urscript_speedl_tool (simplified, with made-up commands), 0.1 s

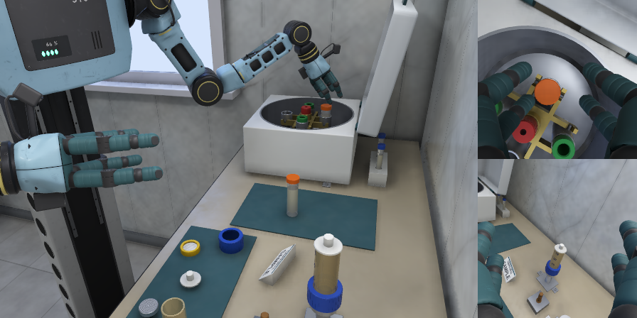R -136 202 428, 91 10 41, 42 -29 -86, 112, tips 19 -66 131, 19 66 131, -19 66 131, -19 -66 131. L 268 367 1144, 50 86 8, 16 0 -99, 46, tips 19 31 131, 19 -31 132, -19 -32 132, -19 31 131. Base. Camera 602, -2 45 89, 100 5 0

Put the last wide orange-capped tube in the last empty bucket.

right: speedl(in_tool([0.000, 0.000, 0.000, 0.00, 0.00, 0.00]), a=5)
right: rq_move(0)
right: set_thumb([0.000, 0.000, 0.000])
right: set_index([0.000, 0.000, 0.000])
right: set_middle([0.000, 0.000, 0.000])
right: set_ring([0.000, 0.000, 0.000])
left: speedl(in_tool([-0.063, 0.191, -0.027, -0.32, -0.04, 0.56]), a=5)
left: rq_move(151)
left: set_thumb([0.000, 0.000, 0.000])
left: set_index([0.000, 0.000, 0.000])
left: set_middle([0.000, 0.000, 0.000])
left: set_ring([0.000, 0.000, 0.000])
set_base([0.000, 0.000, 0.00])
